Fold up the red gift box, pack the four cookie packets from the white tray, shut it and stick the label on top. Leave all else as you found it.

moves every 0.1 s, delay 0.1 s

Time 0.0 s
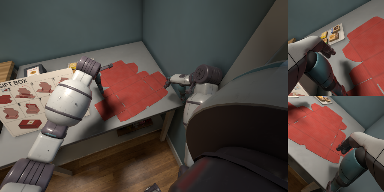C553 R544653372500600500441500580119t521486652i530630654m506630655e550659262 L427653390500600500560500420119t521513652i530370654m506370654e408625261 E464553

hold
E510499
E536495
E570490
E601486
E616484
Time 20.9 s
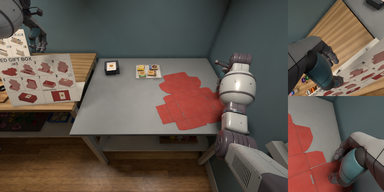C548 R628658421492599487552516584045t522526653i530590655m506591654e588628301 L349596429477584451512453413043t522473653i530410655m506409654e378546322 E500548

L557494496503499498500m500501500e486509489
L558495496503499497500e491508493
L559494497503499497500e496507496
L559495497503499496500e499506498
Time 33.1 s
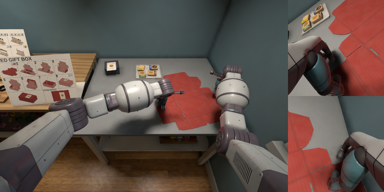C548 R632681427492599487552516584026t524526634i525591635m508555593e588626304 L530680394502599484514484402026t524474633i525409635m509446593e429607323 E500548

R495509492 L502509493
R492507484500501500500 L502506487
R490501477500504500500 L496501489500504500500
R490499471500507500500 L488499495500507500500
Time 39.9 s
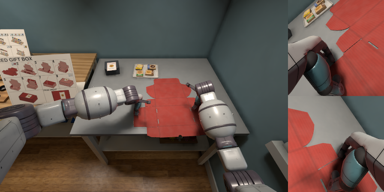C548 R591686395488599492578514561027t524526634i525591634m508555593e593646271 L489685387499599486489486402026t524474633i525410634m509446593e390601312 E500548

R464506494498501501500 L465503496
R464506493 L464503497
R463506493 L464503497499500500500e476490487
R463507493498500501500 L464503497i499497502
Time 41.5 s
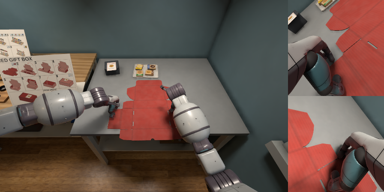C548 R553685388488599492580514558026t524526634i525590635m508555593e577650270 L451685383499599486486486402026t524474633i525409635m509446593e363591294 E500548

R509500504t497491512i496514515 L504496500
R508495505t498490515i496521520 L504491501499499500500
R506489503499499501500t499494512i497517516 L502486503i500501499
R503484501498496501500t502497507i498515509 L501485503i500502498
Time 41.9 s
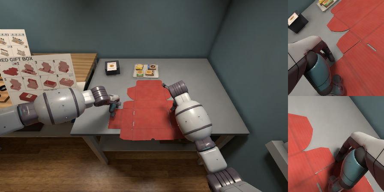C548 R556681391488599493579514560037t521514648i523588652m508555593e579650272 L453682383498599485488485402028t524474633i524407637m509446593e364591295 E500548

R499483499499492501500t501499502i499516502 L502486501e497491503
R494483500500486501500t501499501 L504483499501500500500i500502499
R490490497501482501500t501499500i500502498 L507486492502498500500i500501500
R490497495501480500500t499499500i500498498e520497493 L512491485504497500500
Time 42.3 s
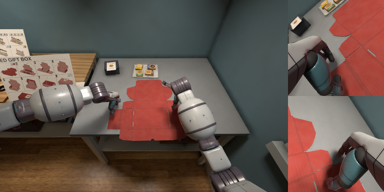C548 R554675389489599491569515571048t523512653i521607656m508555593e582648272 L453676382498599486488486402026t524474633i525409635m509446593e362587295 E500548

R490500496501480501500 L518496481505496500500
R491501497501480501500 L520498481506496500500
R490501497501480501500 L521500480506496500500
R490500497502480501500 L520499480506496500500
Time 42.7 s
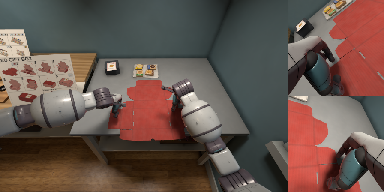C548 R550674388492599490547513587047t522512653i522604655m508555593e589647270 L460673375499600494494494400026t524474633i525409635m509446593e362590293 E500548

R490499497502480501500 L521499480507496500500
R490500497502480501500 L521498480507496500500e508513499
R490501497501480501500 L522499479506496501500e509513500
R490501497501479502500 L521499480506496501500e510515500
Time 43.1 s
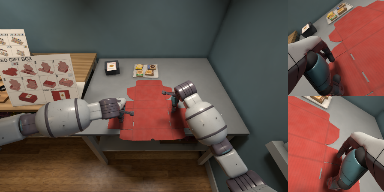C548 R546673387494599490520511597047t522512653i522604655m508555593e596646268 L469672368500600503500503400026t524474633i525409635m509446593e364596292 E500548

R490500497501480502500 L521500480506496500500e512517499
R490501496501480501500 L521500480507496500500
R489499497502480501500 L521499480507496501500
R490500496502480502500 L520502479507496501500
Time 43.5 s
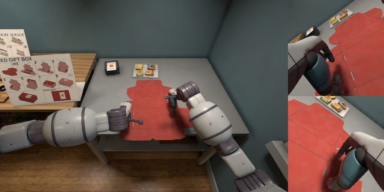C548 R542673385497600491492509599047t522512653i522604655m508555593e602643268 L477671361499599513506513401026t524474633i525409635m509446593e369602291 E500548

R491500497501480502500 L520503479507496501500
R490499497501480501500 L520504480507496501500e518520500
R489499497501480501500 L520505480507496501500e520520501
R490501497501480501500 L520506480508496501500
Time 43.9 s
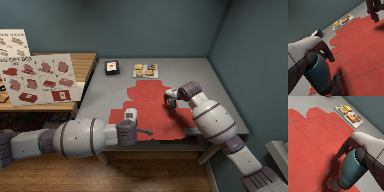C548 R538673384499600492465507593047t522512653i522604655m508555593e607640269 L485672353497597523511523403026t524474633i525409635m509446593e375611291 E500548

R490500497501480501500 L519507479508496502500
R490499497501480501500 L519507480508496502500
R490499497501479502500 L519508480508496502500
R490500497501479502500 L518510480508496502500e526522497
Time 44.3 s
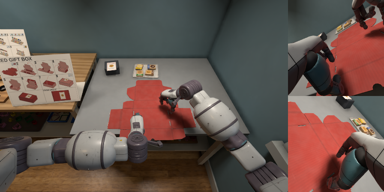C548 R534672383500600494440505580047t522512653i522604655m508555593e611636272 L493674345494594533516534407026t524474633i525409635m509446593e384620290 E500548

R491499497501480501500 L518510479508496502500e526521497
R490500497501480501500 L518509480508496502500e527520496
R490499497501480501500 L517510481508496502500e526523489
R490499497501480501500 L516512483508496502500e524526480
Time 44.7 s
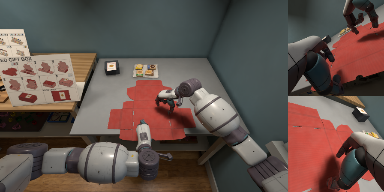C548 R530672381501600497420502560047t522512653i522604655m508555593e613633276 L500677337490590543520544413026t524474633i525409635m509446593e395628288 E500548

R489500496501480501500 L511516487507497501500e518526473
R489500497501480501500 L506517493505498501500e510522472
R490507497501482501500 L501519497504500501500e505515477
R492518498501485501500 L500519499503500501500
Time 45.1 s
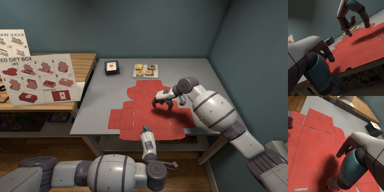C548 R525672380500600499406501535047t522512653i522604655m508555593e613630282 L504683334486585550523552418026t524474633i525409635m509446593e402638279 E500548

R496524498500490501500 L499514499503500501500
R499522499 L500507500
R500516500 L500502500
R500513500
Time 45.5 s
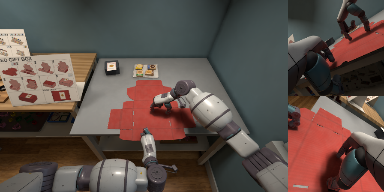C548 R524680379500600500403500524047t522512653i522604655m508555593e610631283 L504687333485584553522555419026t524474633i525409635m509446593e403641275 E500548

R500511500
hold
hold
Rt500500501i500502501
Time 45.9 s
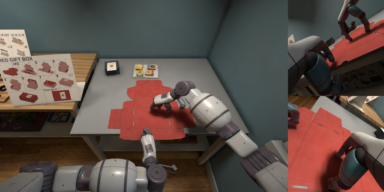C548 R524681381499600500403499524047t521512653i521603654m508555593e610631284 L504687334485584553522555419026t524474633i525409635m509446593e404641276 E500548

R501511499
hold
Ri500503500
Ri500504500 L501499503
L501498504
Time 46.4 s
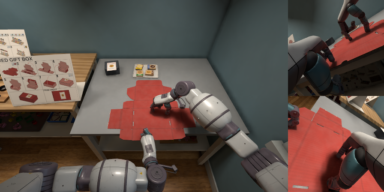C548 R524681380499600500403499524046t521512653i521603655m508555593e610631284 L504688334485584553522555419026t524474633i525409635m509446593e403641275 E500548

hold
Ri500504500
Rt500499500
Ri500505500
L500500505
L500501515
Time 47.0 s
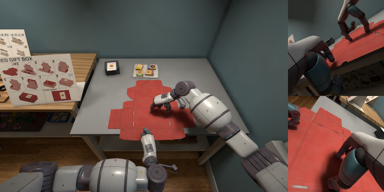C548 R524681380499600500403499524046t521512653i521603655m508555593e610631283 L504687334485584553522555419026t524474633i525409635m509446593e404641276 E500548

R500512500t500498500 L501501525
R500513500 L501499523e501495511
R500514500i500505500 L500495515
Ri499506500 L500485507501500500500
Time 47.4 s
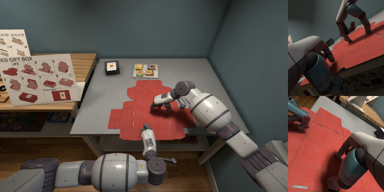C548 R524681380499600500403499524047t522512653i522603655m508555593e610631284 L504687341485584553522555419026t524474633i525409635m509446593e404640278 E500548

R501515499 L500474506504500501500
L501467512506500501500
Ri499507500 L501466520506500501500t500499500e500499501
Rt500498500 L500470529505500501500t500498499e501499503
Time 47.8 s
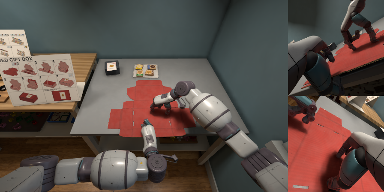C548 R524681381499600500403499524047t521512653i521603655m508555593e610631284 L504677345485580558521560423028t524476634i525409635m509446593e404638281 E500548

L499478534e501495509
Ri500506500 L499488538498500500500e501492516
L499497540493500498500t501497499e501491516
L499506538487500496500e501492513
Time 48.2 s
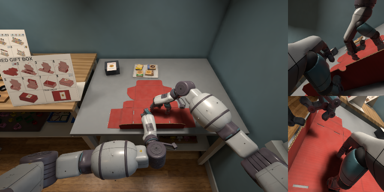C548 R524681381499600500403499524048t521512653i521605655m508555593e610631284 L504669357484580558520560423027t523475634i525409635m509446593e404637284 E500548

Rt500497500 L499511534484500495500t502497499e501493511
L499516525482500495500e502495509
L499517518483500495500e501497506
Ri501504500 L499512511489500497500e501498503
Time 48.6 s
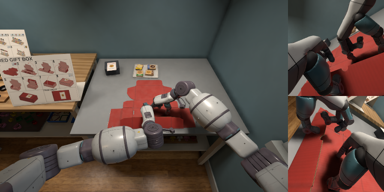C548 R524681381499600501403499524048t522512653i521605655m508555593e610631284 L504674367489591539523541412025t524473632i525409635m509446593e405634288 E500548

Lt502500501e501500501
hold
Ri501503500 L500504503501499500500t502501502
L500495494507499502500
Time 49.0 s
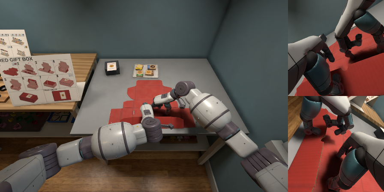C548 R524681381499600501403499524048t521512653i521605654m508555593e610631284 L504675368492594533524534409024t524472631i525409635m509446593e404633289 E500548

L501486482513499504500t502502503
Rt499497500i501503500 L502487468516500505500e497506489
L502493461515500504500e497507487
Ri501502500 L501505461509500503500t500501500e499509484
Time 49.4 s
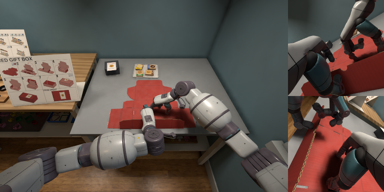C548 R524681381499600500403499524048t522512653i521605654m508555593e610631284 L504670359488587548522550416026t526474634i525409635m509446593e404635286 E500548

L500513467t499500500e500510483
L500512481t499500499e501506489
Rt499497501
Ri500502501
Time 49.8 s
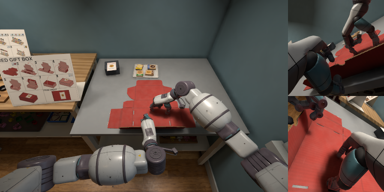C548 R524681381499600500403499524048t522512653i522605654m508555593e610631284 L504673348486584553521555419027t525475634i525409635m509446593e403638280 E500548

Ri500501501 Lt499500500
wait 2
Rt500497500
L500503501
hold
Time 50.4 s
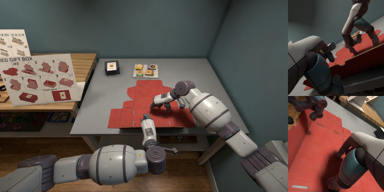C548 R524681381499600500403499524048t522512654i521604655m508555593e610631284 L504673348486584553521555419026t524474633i525409635m509446593e403638280 E500548

hold
Rt501497500
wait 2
L494496497494505500500t500503502i499497502
L487490493488510500500t497506508i498496506
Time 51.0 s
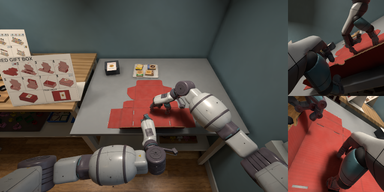C548 R524681381499600500403499524048t522512653i521604655m508555593e610631284 L504673347486584552521554419027t524475634i525409635m509446593e403638280 E500548

L482486491484512499500t496509513i498494511
Rt501496500 L481486490483513499500t498509515i498494514e460474504
Ri500501501 L482487490483513499500e461471505
Ri500501500 L483486491484513500500t501505505i500498505
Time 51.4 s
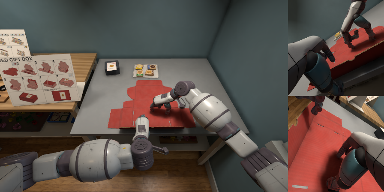C548 R524681381499600501403499524048t522511653i521604655m508555593e610631284 L498668342494593535506536407042t521486649i522400650m509446593e390631280 E500548

L483487491484514500500t500501501i499497502
L481489490485515500500
Rt502497500 L479491491487516501500t500498500i500498501
L478493492489517503500t500501500
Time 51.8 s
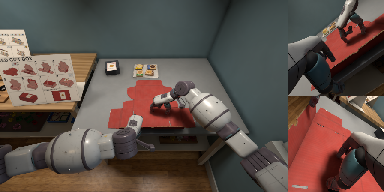C548 R523681381499600500403499524048t522511653i521604655m508555593e610631284 L490663336499599516487516402045t521487652i521397653m509446593e375618281 E500548

Ri501501500 L478496493491518505500t500501500e467462499
L477498494494519505500e469462497
L476501495497519506500e470465493
L476505495499519506500
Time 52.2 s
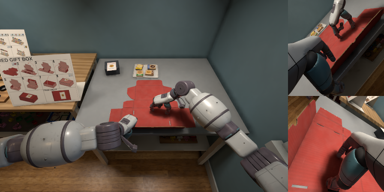C548 R523681381499600501403499524048t523511653i522605654m508555593e610631284 L481662332494600508462505408046t521488652i522397653m509446593e362604280 E500548

Ri500501501 L476505496500519506500
L476505496501519506500
Rt502498500 L476506496501519507500
L476509497501519507500
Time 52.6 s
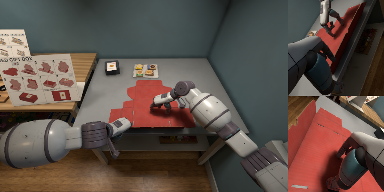C548 R524681381499600501403498524048t523511653i522604655m508555593e610631284 L471663330487598512438502421046t521488652i522397653m509446593e352593275 E500548

Ri500501500 L478517502501515505500
Rt502498501 L481527505500511503500
L487533509500506502500e498499498
L490532513
